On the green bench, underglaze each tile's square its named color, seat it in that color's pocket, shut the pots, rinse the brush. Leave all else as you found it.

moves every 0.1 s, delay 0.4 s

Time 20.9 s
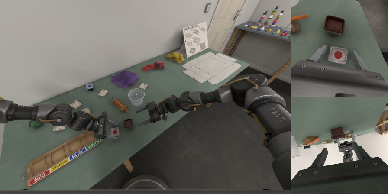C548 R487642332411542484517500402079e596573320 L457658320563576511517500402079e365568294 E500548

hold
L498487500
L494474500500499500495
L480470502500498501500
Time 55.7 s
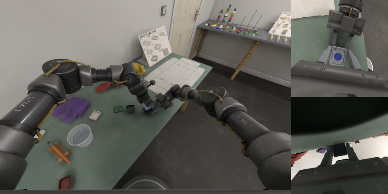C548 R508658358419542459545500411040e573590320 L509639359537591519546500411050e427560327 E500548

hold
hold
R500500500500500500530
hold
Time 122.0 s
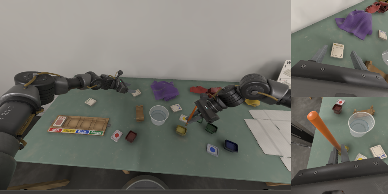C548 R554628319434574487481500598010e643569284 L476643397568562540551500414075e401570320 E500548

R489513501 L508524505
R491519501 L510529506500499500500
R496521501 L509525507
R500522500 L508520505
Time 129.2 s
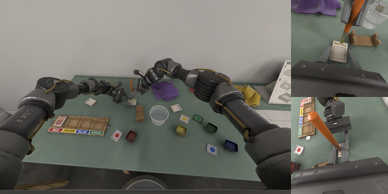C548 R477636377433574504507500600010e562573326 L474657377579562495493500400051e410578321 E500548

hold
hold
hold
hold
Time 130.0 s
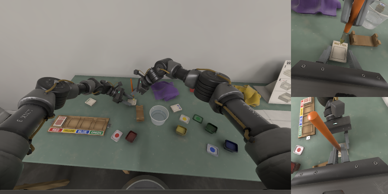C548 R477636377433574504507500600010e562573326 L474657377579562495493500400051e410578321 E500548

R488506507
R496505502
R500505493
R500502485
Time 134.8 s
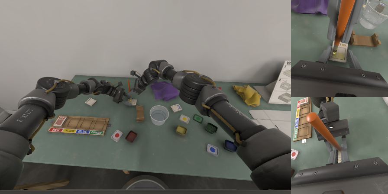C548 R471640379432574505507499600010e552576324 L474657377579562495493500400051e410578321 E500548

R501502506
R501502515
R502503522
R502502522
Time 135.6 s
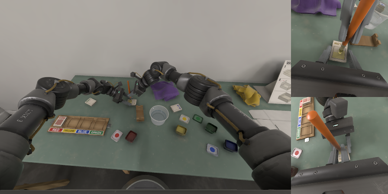C548 R471640379432573503506501600010e548574324 L474657377578562495493500400051e410578321 E500548

R500502478
R500502477
R504502486
R507502495
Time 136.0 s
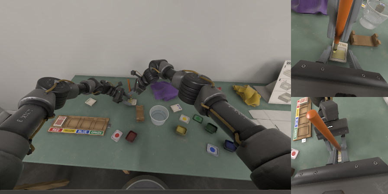C548 R472640380433574505507499600010e551576324 L474657377579562495493500400051e410578321 E500548

R507502506
R505502514
R504503521
R502502522
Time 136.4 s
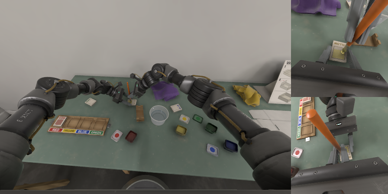C548 R472640373432573505507499600010e559580324 L474657377578562495493500400051e410578321 E500548

R502502516
R501502506
R500502494
R500502485
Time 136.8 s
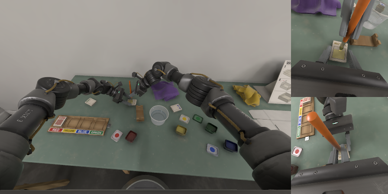C548 R474640379432573503506501600010e550575324 L474657377578562495493500400051e410578321 E500548

R499502478
R499502477
R499502484
R500502494
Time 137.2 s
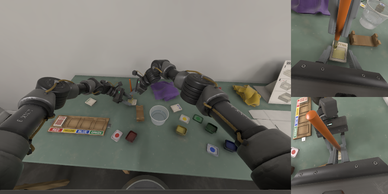C548 R474640380433574505507499600010e553577324 L474657377579562495493500400051e410578321 E500548

R501502506
R501502515
R501502522
R501502522
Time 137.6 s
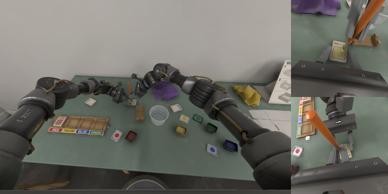C548 R473640373433574505507499600010e560581323 L474657377579562495493500400051e410578321 E500548

R501502516
R502501507
R501496500
R502491497
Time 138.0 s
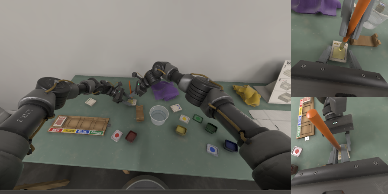C548 R474640379432573504506501600010e550575324 L474657377578562495493500400051e410578321 E500548

R507488490
R512489486
R511493489
hold
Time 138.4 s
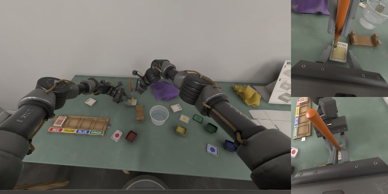C548 R474639381433574505507500600010e550574324 L474657377579562495493500400051e410577321 E500548

hold
hold
hold
hold
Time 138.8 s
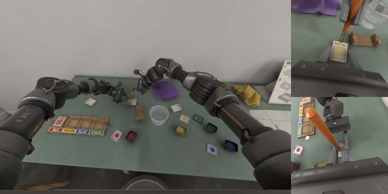C548 R477635377433574505507500600010e560577324 L474657377578562495493500400051e410578321 E500548

hold
R509488499 L495490500
R519475498 L488480500
R530465492e542488502 L481474497500497500500
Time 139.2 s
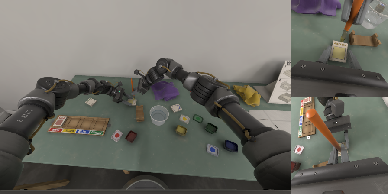C548 R478636377433574504507500600010e561577324 L474657377579562495493500400051e410578321 E500548

R535463482 L477477490500493500500
R540464472 L467483480500485500500
R541469464 L457490471500478500500
R543478458e558502484 L450494465500474499500
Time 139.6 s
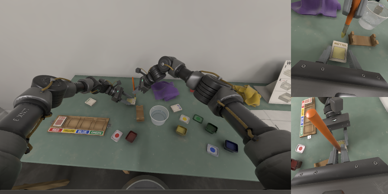C548 R482629376433574505507500600010e570575325 L471652377579562495494500400051e404572320 E500548

R545486456e560498480 L449495463500473499500
R546498455e558502475 L449495462500472499500
R546507456 L449496462500472500500
R539511463 L448496462500472500500
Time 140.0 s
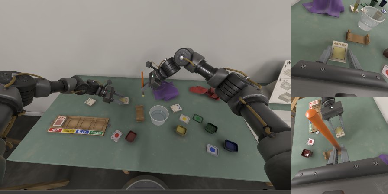C548 R498616365433574505507499600010e593574321 L456647368577562514518500402051e377564306 E500548

R530511471 L447497462500472500500
R515507483 L446497462500472500500
R505504494 L445497462499472500500
L446497462499472500500
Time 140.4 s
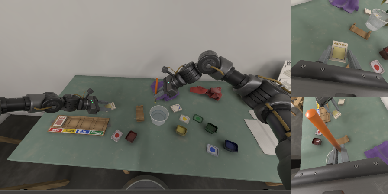C548 R517615347433574505507499600010e615577310 L435645354566562543555501416051e354563282 E500548

R500501500500500499500 L446497462500472500500
L446496461500472500500
L447496461500473500500
L454497466500477500500
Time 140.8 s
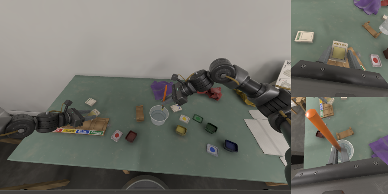C548 R523618342433574505507500600010e619578307 L413644338544562565583500445051e344562256 E500548

L464498474500482500500
L480499486500489500500
L493499495
L499500500
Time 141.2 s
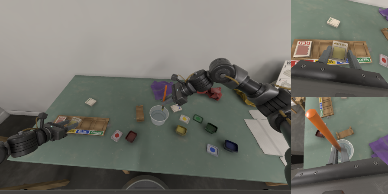C548 R522618342433574505507500600010e619578307 L391642322516562577598500480051e340559235 E500548

hold
hold
hold
R493509501 L501505511499500501500
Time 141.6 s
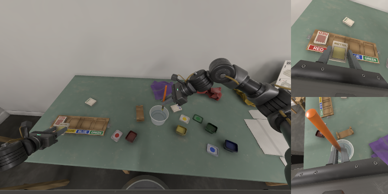C548 R522618342433574505507500600010e619578307 L384642317505562578600500493051e340558232 E500548

R487521501 L501511522499500503500
R489534501 L501516532498500504500
R495540502 L501519534497500504500
R500541501 L501517529497500503500
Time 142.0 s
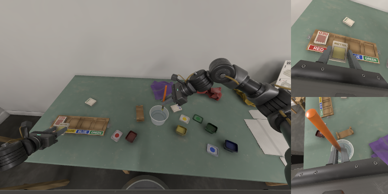C548 R522618342433574505507500600010e619579307 L384642317506562578600500493051e340558233 E500548

R499536499 L502514520498500502500
R488522499 L501512510
R479510498 L500511505500500501500
R492502487 L502508503
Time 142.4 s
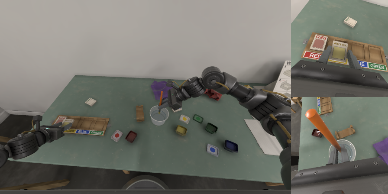C548 R519632342433574504506500600010e616588305 L384649329503565576600504493051e342563247 E500548

R515500478 L505503504
R532499492 L505500503501500498500
R533499514499500501500 L504500501503500496500
R510500531 L500502501504500495500
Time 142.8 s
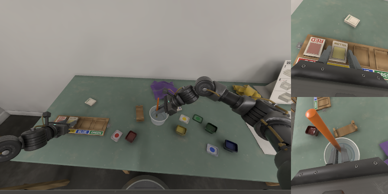C548 R513640341433574505507500600010e612592305 L384654334501566575600506493051e343566252 E500548

R484500532 L500504501503501495500
R467500510 L499503500
R469500486e485505508 L498501499501500499500
R491500469 L498499499
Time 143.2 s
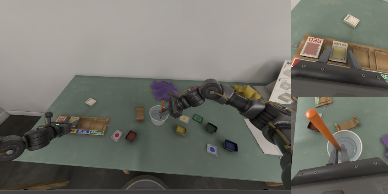C548 R524640342433574504507500600010e617590303 L385654335503564577600503494051e343567254 E500548

R517499469
R532499490
R531500514
R509501531
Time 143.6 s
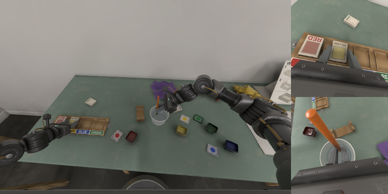C548 R514640342433574504507501600010e612591306 L385655334506562578600500493051e344567252 E500548

R484501531
R468500510
R469499485
R490499468
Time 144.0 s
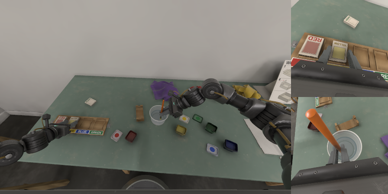C548 R524639342433574504507500600010e618590303 L385655334505562578600500493051e343567253 E500548

R516499468
R532500490
R531500515
R509500532
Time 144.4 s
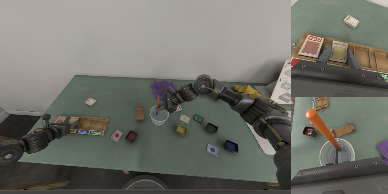C548 R514640342433574504507501600010e612592305 L385655334506562578600499493051e344567252 E500548

R484500532
R468500509 L499501500
R469500485e485504507
R491500468
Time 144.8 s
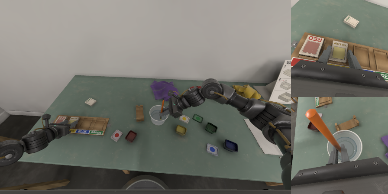C548 R524640342433574504507500600010e617590303 L385655334505562578600500493051e343567253 E500548

R516499468
R531499490
R531500515
R509500531
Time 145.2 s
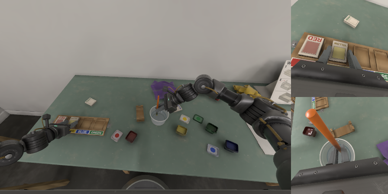C548 R514640342433574504507501600010e612591305 L385655334506562578600499493051e344567252 E500548

R484500532
R468500509
R469499487
R492498481
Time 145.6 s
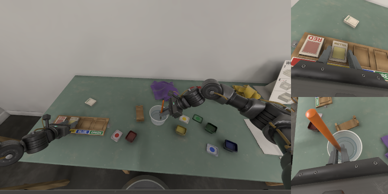C548 R524640342433574504507500600010e618590303 L385655334505562578600500493051e343568253 E500548

R515496490
R519497497
R509499499
hold
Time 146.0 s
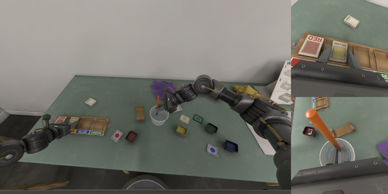C548 R514640343433574504507501600010e612592306 L385655334506562578600499493051e344568252 E500548

hold
hold
L500500500500500500515
hold
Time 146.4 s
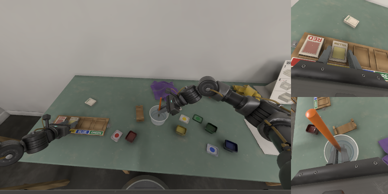C548 R519639342433574504507500600010e615591304 L385655334505562578600500493051e343567252 E500548

hold
hold
R500494500 L501493498
R500484500 L502480496
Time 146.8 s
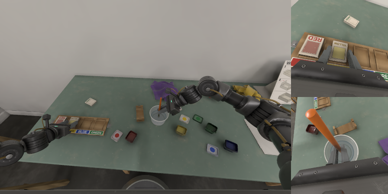C548 R519639342433574504507500600010e615591304 L385655334506562578600500493054e343568252 E500548

R501474500 L512472499498503501509
R500467500 L529473507495507501500
R500466500 L544478517492510501500
R500466502 L553484523490511502500
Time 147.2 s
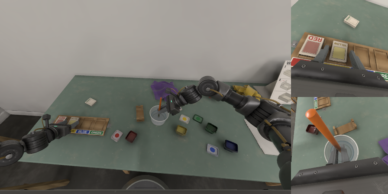C548 R519638342433574504507501600010e615589304 L385654334506562578600500493066e343566250 E500548

R501468501 L556487526490512503500e516493557
R501470500 L558487526490513503500e524489566
R500477499 L557486525490513503500e530484568
R500488500 L557486524490512504500e538481569
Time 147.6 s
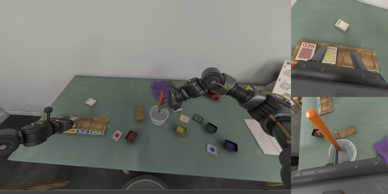C548 R519625342433574505507500600010e616582308 L398644338512568573599500483075e344563258 E500548

L557487525490512504500e545479566
L557487525490513505500
L556487525490513505500
L556486524490512505500
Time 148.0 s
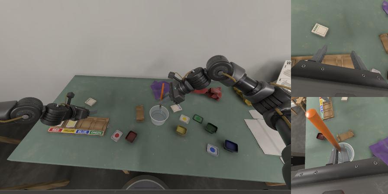C548 R519614342433574504507500600010e616577309 L421638348521577560594500466075e355557284 E500548

L551487522492511505500
L542489518494509504500
L528493512496506503500e533488519
L513497505
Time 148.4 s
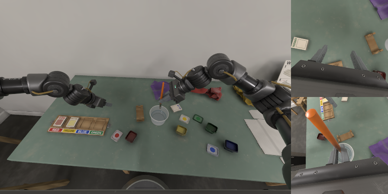C548 R519614342433574504507501600010e616577309 L444633358525586544586500450075e376549307 E500548

hold
hold
hold
B500500499
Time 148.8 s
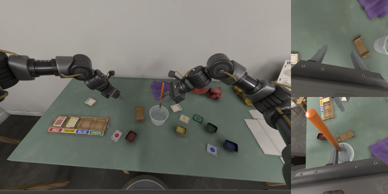C548 R519614342433574504507501600010e616577309 L459629365525591534580501440075e390544316 E500548

B500500493
B500500481
R501500499 L501499500 B500500467
B500500454
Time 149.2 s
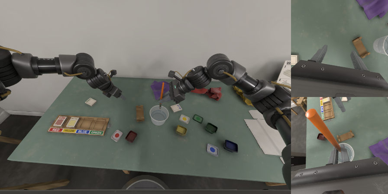C548 R519614342433574504507500600010e616577309 L459629365525590535580501440075e390545316 E500548

R503500500 L503499500499501500500 B500500444
L503500500 B500500436
B500500430
R501499499 B500500426
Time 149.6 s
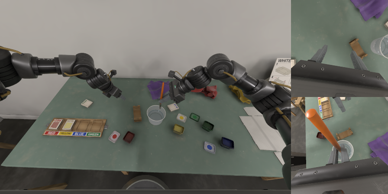C548 R519614342433574504507500600010e619577307 L460629365525590535580500440075e393545318 E500548

B500500425
B500500427
B500500432
B500500438
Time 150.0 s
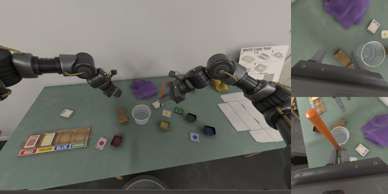C548 R519614342433574504507501600010e619577305 L460629365526591533580500440075e394545319 E500548

B500500447
R498500500 B500500457
B500500469
R498500500 L498500500 B500500483
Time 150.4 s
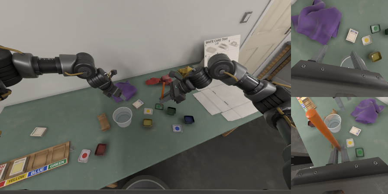C548 R519614342433574504507501600010e618577306 L460629365526591533580500440075e392545318 E500548

hold
L497500499
R498500500
hold
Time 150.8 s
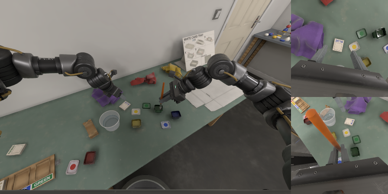C548 R519614342433574504507500600010e616577309 L460629365525591533580500440075e390545316 E500548

hold
hold
hold
hold
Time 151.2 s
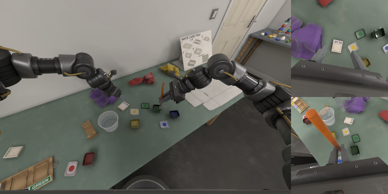C548 R519614342433574504507500600010e616577309 L459629365526591534580500440075e390545316 E500548

L498512500
L496524500500499500500
L494531499
L495529500500499500500
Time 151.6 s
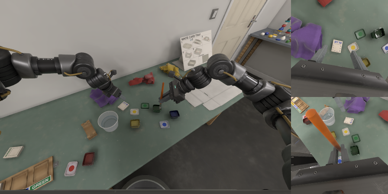C548 R519614342433574504507500600010e616577309 L459629365526591534580500440075e390545316 E500548

L496518499500499500500
L499507500
hold
hold
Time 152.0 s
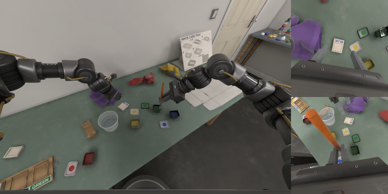C548 R519614342433574504507501600010e616577309 L458638365525591534580500440075e389552316 E500548

hold
hold
L504513504
L508527508
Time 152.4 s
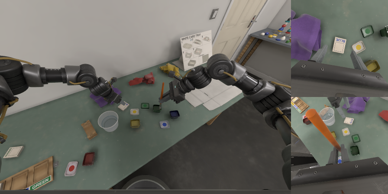C548 R519614342433574504507500600010e616577309 L457642365525591534581500441075e389553316 E500548

L510533509
L508529509501500500500
L506524507
L503519504
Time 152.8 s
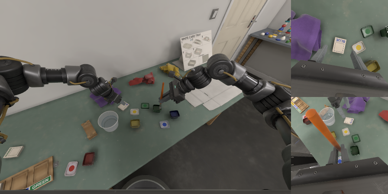C548 R519614342433574504507500600010e616577310 L458645366525591534581500441075e392557317 E500548

L501510502
L500504500
hold
hold
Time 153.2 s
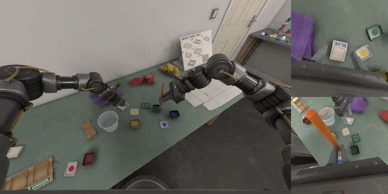C548 R519614342433574504507501600010e616577309 L461656369525591534581500441075e397564318 E500548

L500499500500500500460
L500499500500500500460
L500500500500500500460
L500500500500500500460
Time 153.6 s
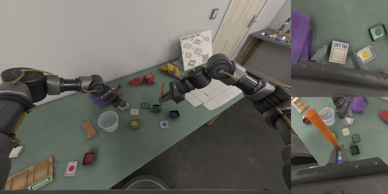C548 R519614342433574504507500600010e616577309 L461658370525590534581500441075e397565318 E500548

L500500500500500500460
L500500500500500500490
L500500500500500500490
L500500500500500500490
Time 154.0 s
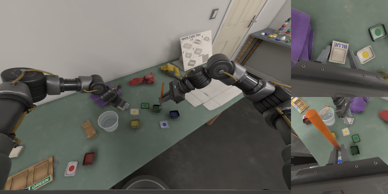C548 R519614342433574504507500600010e616577309 L461658370525590534581500441051e397565318 E500548

hold
hold
hold
hold
